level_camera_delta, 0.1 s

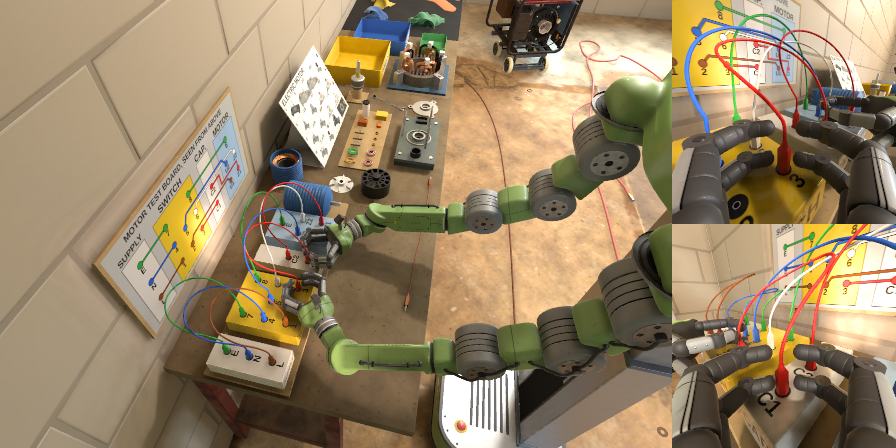R -101 946 687, -86 5 -52, -52 1 86, 20, tips 18 -19 131, 18 17 130, -18 17 130, -18 -18 130. L -121 944 602, -52 1 86, 86 0 52, 19, tips 19 18 130, 18 -17 130, -18 -18 130, -18 18 130. Base. Camera 1042, -1 76 65, 100 1 0

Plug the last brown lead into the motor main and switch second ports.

R513496509501500500502t500499500i500503500m500501501r500498500 L507497493500500500502t500501500i500498501m500498500r500502500 B500500500
